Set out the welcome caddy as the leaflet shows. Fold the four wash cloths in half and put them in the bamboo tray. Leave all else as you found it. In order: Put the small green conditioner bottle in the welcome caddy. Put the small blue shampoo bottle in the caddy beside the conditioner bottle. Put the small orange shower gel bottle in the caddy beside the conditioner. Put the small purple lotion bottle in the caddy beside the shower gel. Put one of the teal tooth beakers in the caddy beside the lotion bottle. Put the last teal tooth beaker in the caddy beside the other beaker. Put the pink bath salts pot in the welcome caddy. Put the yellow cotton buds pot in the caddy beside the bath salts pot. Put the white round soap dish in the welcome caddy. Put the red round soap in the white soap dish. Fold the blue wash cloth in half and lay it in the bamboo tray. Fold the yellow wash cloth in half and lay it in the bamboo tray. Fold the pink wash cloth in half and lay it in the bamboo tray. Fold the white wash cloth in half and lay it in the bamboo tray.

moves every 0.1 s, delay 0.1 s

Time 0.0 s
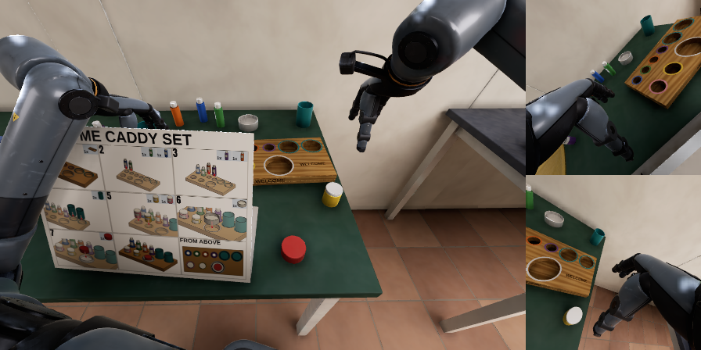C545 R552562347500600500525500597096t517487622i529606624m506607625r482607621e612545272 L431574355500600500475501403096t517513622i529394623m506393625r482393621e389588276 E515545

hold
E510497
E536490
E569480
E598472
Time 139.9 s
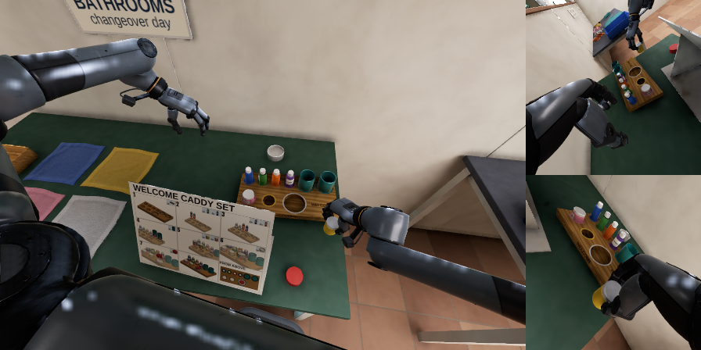C552 R556658325501600500462500593037t517518624i526572625m506571625r487542557e622575241 L441611387500600500400500497061t517492624i527414625m506414624r487460567e398540307 E516552

R483498519499487500500
R482498519500487500500t501511498i499493499r500501499
R482497519500487500500t501512498m500496499
R482497519500486500500t501513498m500495499e489485533
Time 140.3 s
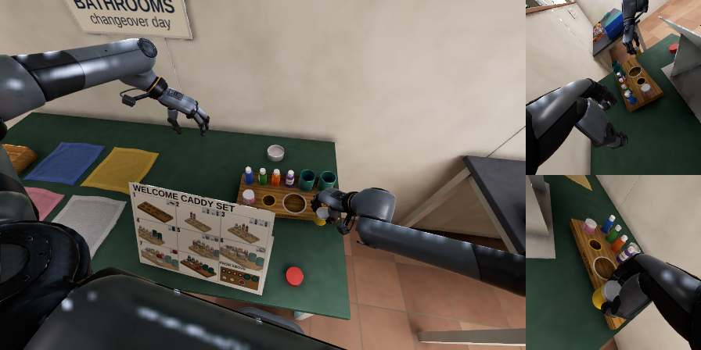C552 R549657333501600500445501583036t517519624i526572625m506571625r486543556e619573252 L441612386500600500400500497061t517492624i527414625m506414624r487460567e398540307 E516552

R483497519500486501500t501511498m500496499
R483498519500487501500t501513498i499492498m500495499
R482498518500487500500
R482497518500487500500
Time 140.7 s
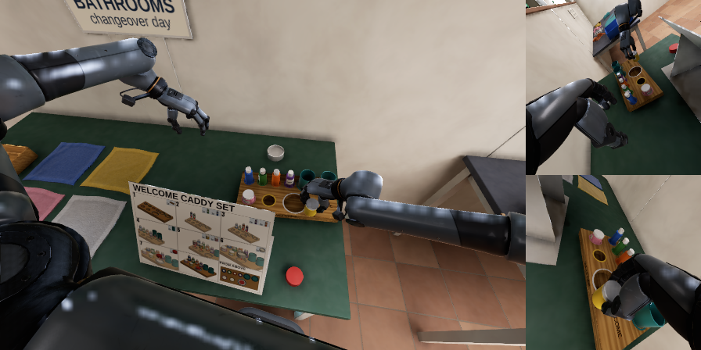C552 R541656342500600499429501570036t517519624i526572625m506571625r486543556e614566266 L441611386500600500400500497061t517492624i527414625m506414624r487460567e398540307 E516552

R482497518500487500500t502512498
R481497518500487500500
R479498518500487500500
R475499515500488500500e474497521
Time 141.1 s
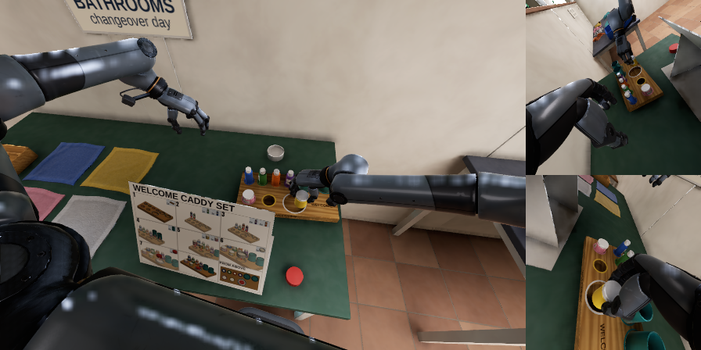C552 R533656350500600500417501555036t517519624i526572625m506571625r486543556e604558280 L441611386500600500400500497061t517492624i527414625m506414624r487460567e398540307 E516552

R470501511500489500500e476507516
R467502508500490500500e476513514
R466502507500491500500t501511498m500496499
R467502507500491500500t501509499i500494499m500497499
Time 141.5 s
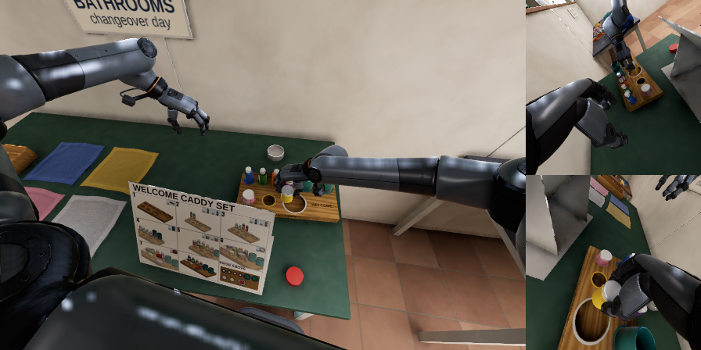C552 R520656354500600499409501541036t517519624i526572625m506571625r486543556e593559288 L441611386500600500400500497061t517492624i527414625m506414624r487460567e398540307 E516552

R469503507500492500500
R475506506500493500500t501510498
R483509504500495500500t501512498i500493499
R490510502501497500500t501510498i500494499
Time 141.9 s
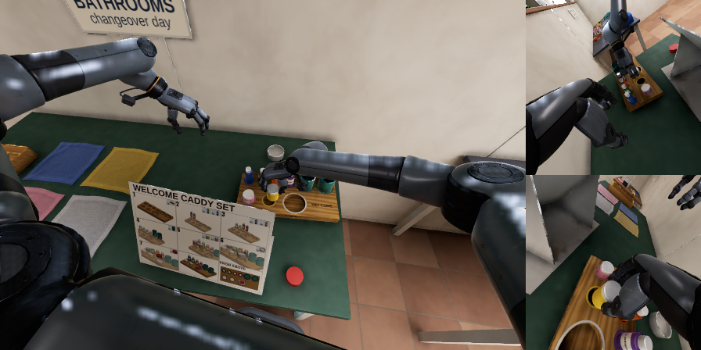C552 R508658357501600499405501530036t517518624i526572625m506571625r486543556e583567292 L441611386500600500400500497061t517492624i527414625m506414624r487460567e398540307 E516552

R494511501
R498512500t501509499
R499510500
R500506500
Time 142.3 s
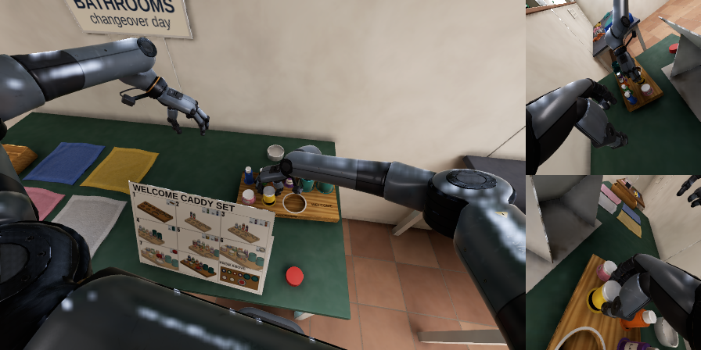C552 R506663358500600500404501529037t517518624i526572625m506571625r486543556e577572292 L441611386500600500400500497061t517492624i527414625m506414624r487460567e398540307 E516552

hold
R500500500
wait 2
R500502499500500501500
R500504499500500502500
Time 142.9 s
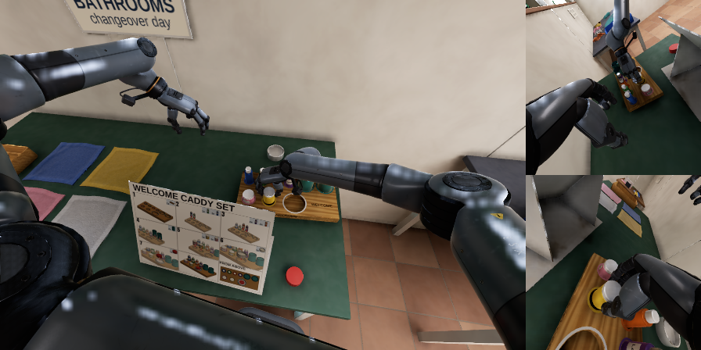C552 R506664358500600500404500529037t517518624i526572625m506571625r486543556e577572292 L441611386500600500400500497061t517492624i527414625m506414624r487460567e398540307 E516552

R500504499
R500503499e498499501
R500503500
R501504500
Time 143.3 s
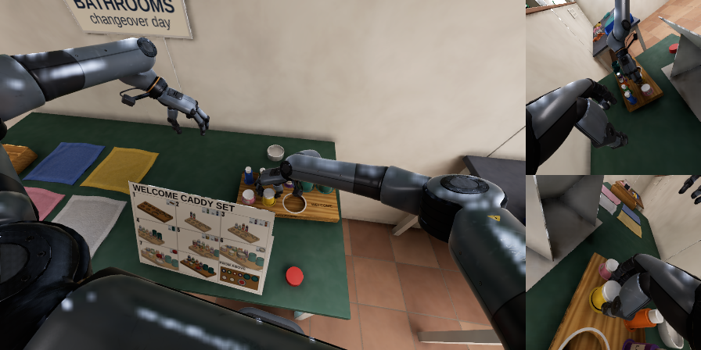C552 R506666358499600500404499529037t517518624i526572625m506571625r486543556e577574292 L441611386500600500400500497061t517492624i527414625m506414624r487460567e398540307 E516552

R501506499
R500507500
R500507500
R500507500
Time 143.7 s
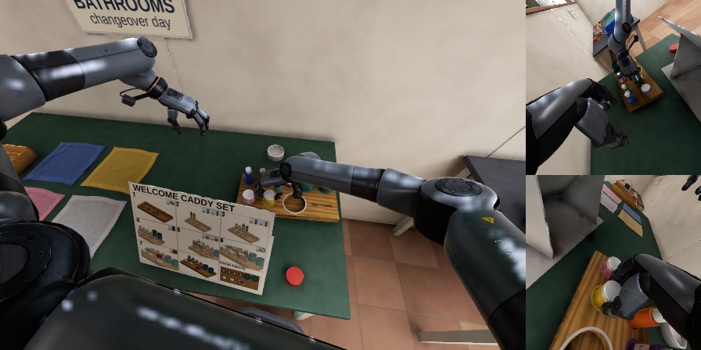C552 R506669358499600500404499529037t517518624i526572625m506571625r486543556e575576291 L441611386500600500400500497061t517492624i527414625m506414624r487460567e398540307 E516552

R500505500
R500503500
hold
hold
Rt500505500i500497500m500499500
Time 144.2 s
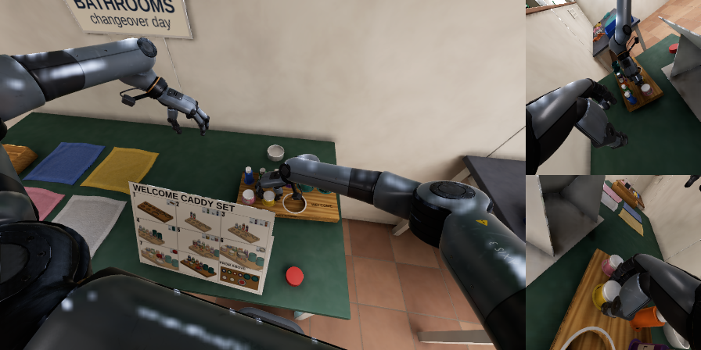C552 R506670358499600500404499529038t517517624i526573625m506571625r486543556e574577291 L441611386500600500400500497061t517492624i527414625m506414624r487460567e398540307 E516552

Rt500499500i500499500m500499500
Ri500501500m500501500
Rt500499500i500502500m500502500
Rt500498500i500503500m500503500
Rt500497500i500503500m500503500
Rt500493500i501508500m500509500r500499504
Rt500496500r500497506
Rr500498507
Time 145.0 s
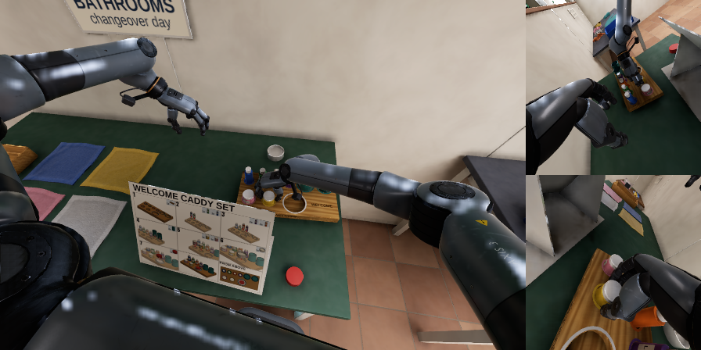C552 R506671358499600500404499529050t516512624i526579625m506579625r487542558e574577291 L441611386500600500400500497061t517492624i527414625m506414624r487460567e398540307 E516552

Rr500499506
Rr500500504
Rr500500503
hold
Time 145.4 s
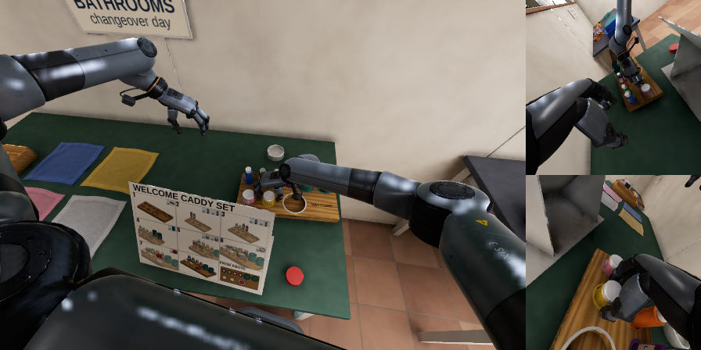C552 R506671358499600500404499529055t516511624i527582625m506582625r487540566e574577291 L441611386500600500400500497061t517492624i527414625m506414624r487460567e398540307 E516552

hold
R500494499
R500487499
R501480500
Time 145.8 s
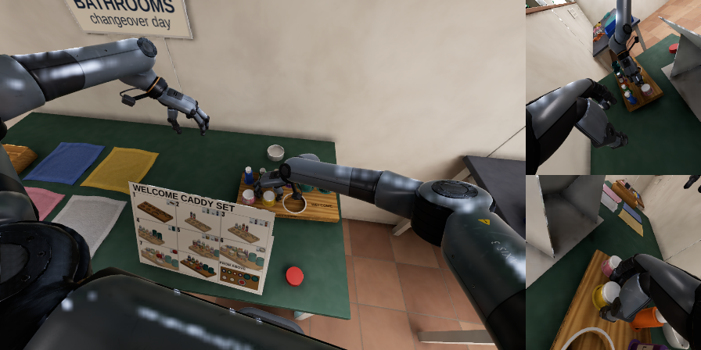C552 R506669357499600500404499529055t516511624i527582625m506582625r487540566e575576291 L441611386500600500400500497061t517492624i527414625m506414624r487460567e398540307 E516552

R500474500
R501468500e512476504
R502465498t500499500i500501500m500501500e514473503
R508468495499503500500e519473499
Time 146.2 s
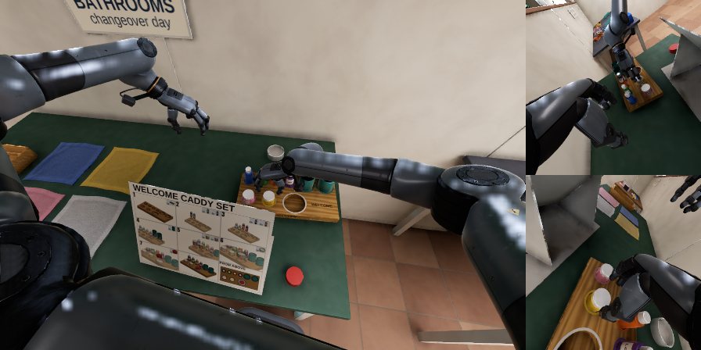C552 R506655357499600500404499529055t516511624i527582625m506582625r487540566e581566293 L441611386500600499400500497061t517492624i527414625m506414624r487460567e398540307 E516552

R515472492499505500500t500497500i500503500m500503500e522472496
R523476489500507500500e527472492
R527479486500509500500i500503500m500503500e528470488 Le501498500
R529482484499510499500t501497500i500502500m500503500
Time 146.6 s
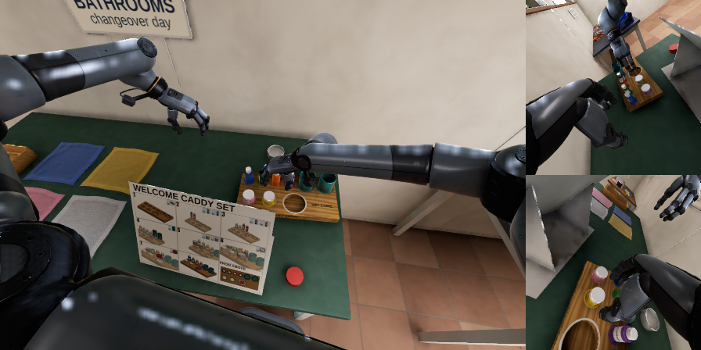C552 R514645354499600500407499537060t516509624i527585625m506585625r487540566e589556291 L441611386500600499400500497061t517492624i527414625m506414624r487460567e398540307 E516552

R529481485500510499500t501497500i500503500m500503500
R529482484500509500500t500496500i500503500m500503500
R528481485499509500500i500503500m500503500
R526484486499509500500t500497500i500503500m500503500
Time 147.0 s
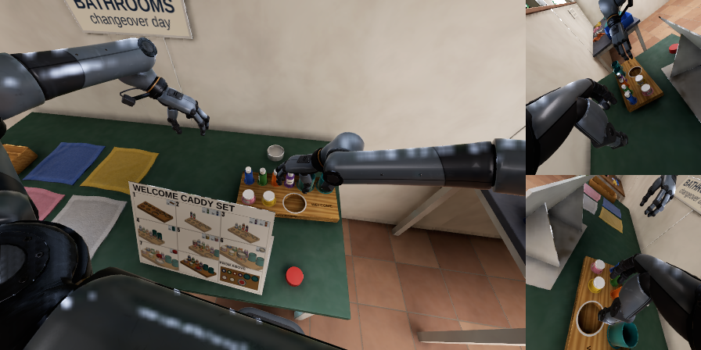C552 R528636346500600500414500551068t517505624i527589625m506589625r487540566e604542281 L441611386500600499400500497061t517492624i527414625m506414624r487460567e398540307 E516552

R522486488500507500500m500503500
R517490490500505500500t500498500
R512493494499504499500
R506496497
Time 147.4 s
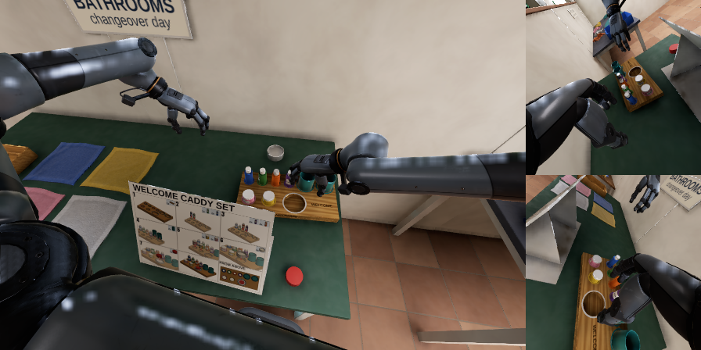C552 R535631342500600500419500559072t517502624i528591625m506591625r487540566e610539274 L441611387500600500400500497061t517492624i527414625m506414624r487460567e398540307 E516552

R501498499500501500500
hold
R500501500
hold
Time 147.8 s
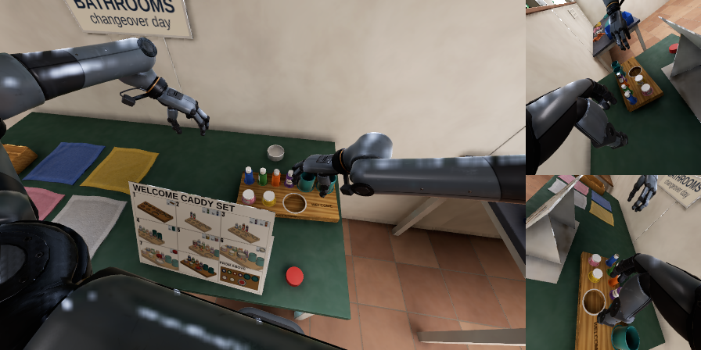C552 R536631342500600500420500560072t517502624i528591625m506592625r487540566e611539273 L441611386500600500400500497061t517492624i527414625m506414624r487460567e398540307 E516552

hold
B500500496
B500500484
B500500465
R502500499 L503500500 B500500448
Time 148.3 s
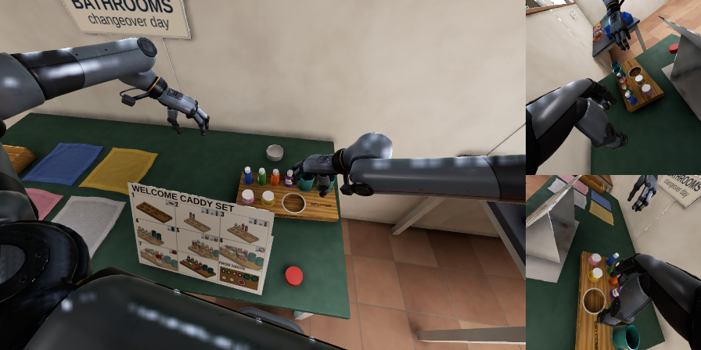C552 R536631342500600500420500560072t517502624i528591625m506592625r487540566e612539271 L441611386501600500400500497061t517492624i527414625m506414624r487460567e400540309 E516552

R504500499 L505499500 B500500437
L505499500 B500500432
B500500432
R500499499 B500500439
